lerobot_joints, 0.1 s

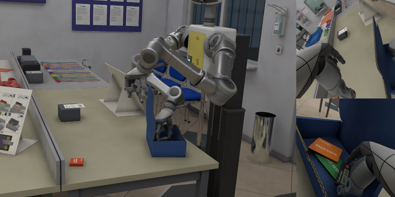R joints 72 -6 -107 94 23 -72 117, 390 292 29, -5 12 -99, 92 40 0, 42, tips 12 10 134, 16 88 136, 7 49 67, -12 47 60. L joints 29 59 2 102 94 -96 -38, 581 426 280, 0 0 -100, -37 93 0, 51, tips 11 -5 134, 16 -97 135, 7 -47 80, -11 -44 71. Torso joints 793. Base. Camera 1001 1896 667, -30 -92 -25, -95 29 5
{"right_j1.pos": 71.8, "right_j2.pos": -5.7, "right_j3.pos": -107.0, "right_j4.pos": 93.8, "right_j5.pos": 22.8, "right_j6.pos": -71.8, "right_j7.pos": 116.5, "right_grip.pos": 40, "right_thumb_x.pos": 12.0, "right_thumb_y.pos": 10.4, "right_thumb_z.pos": 133.9, "right_index_x.pos": 16.0, "right_index_y.pos": 87.7, "right_index_z.pos": 135.5, "right_middle_x.pos": 6.9, "right_middle_y.pos": 48.9, "right_middle_z.pos": 67.5, "right_ring_x.pos": -11.5, "right_ring_y.pos": 47.0, "right_ring_z.pos": 60.1, "left_j1.pos": 28.6, "left_j2.pos": 59.4, "left_j3.pos": 1.5, "left_j4.pos": 102.1, "left_j5.pos": 94.1, "left_j6.pos": -95.9, "left_j7.pos": -37.8, "left_grip.pos": 49, "left_thumb_x.pos": 11.0, "left_thumb_y.pos": -4.5, "left_thumb_z.pos": 134.2, "left_index_x.pos": 15.9, "left_index_y.pos": -97.3, "left_index_z.pos": 135.4, "left_middle_x.pos": 6.7, "left_middle_y.pos": -46.7, "left_middle_z.pos": 80.4, "left_ring_x.pos": -10.5, "left_ring_y.pos": -43.7, "left_ring_z.pos": 70.9, "t1.pos": 792.8, "forward.pos": 0.0, "left.pos": 0.0, "turn_left.pos": 0.0}

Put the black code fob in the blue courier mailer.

{"right_j1.pos": 70.3, "right_j2.pos": -5.4, "right_j3.pos": -106.0, "right_j4.pos": 93.8, "right_j5.pos": 22.0, "right_j6.pos": -72.5, "right_j7.pos": 115.0, "right_grip.pos": 41, "right_thumb_x.pos": 12.1, "right_thumb_y.pos": 9.7, "right_thumb_z.pos": 133.8, "right_index_x.pos": 16.2, "right_index_y.pos": 88.5, "right_index_z.pos": 135.4, "right_middle_x.pos": 6.9, "right_middle_y.pos": 48.1, "right_middle_z.pos": 68.1, "right_ring_x.pos": -11.6, "right_ring_y.pos": 47.1, "right_ring_z.pos": 60.1, "left_j1.pos": 29.5, "left_j2.pos": 55.5, "left_j3.pos": -2.5, "left_j4.pos": 97.9, "left_j5.pos": 89.2, "left_j6.pos": -92.8, "left_j7.pos": -43.0, "left_grip.pos": 49, "left_thumb_x.pos": 10.9, "left_thumb_y.pos": -4.8, "left_thumb_z.pos": 134.2, "left_index_x.pos": 15.9, "left_index_y.pos": -97.5, "left_index_z.pos": 135.4, "left_middle_x.pos": 6.7, "left_middle_y.pos": -46.7, "left_middle_z.pos": 80.3, "left_ring_x.pos": -10.6, "left_ring_y.pos": -44.1, "left_ring_z.pos": 70.4, "t1.pos": 793.3, "forward.pos": 0.0, "left.pos": -0.1, "turn_left.pos": 0.0}
